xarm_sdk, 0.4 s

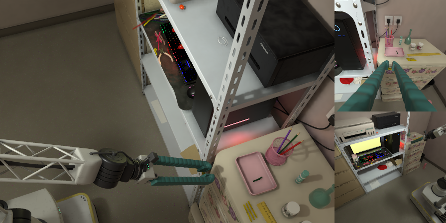R 827 -105 995, 80 -9 -59, -15 -99 -4, 15. Camera 521 -456 2138, 20 48 -85, 94 -35 2
arm.set_servo_cartesian([827.3, -105.3, 995.3, -175.9, -53.4, -11.7])
arm.set_gripper_position(67)

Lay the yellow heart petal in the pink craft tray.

arm.set_servo_cartesian([918.1, -138.1, 1010.0, -179.1, -53.1, -2.7])
arm.set_gripper_position(63)
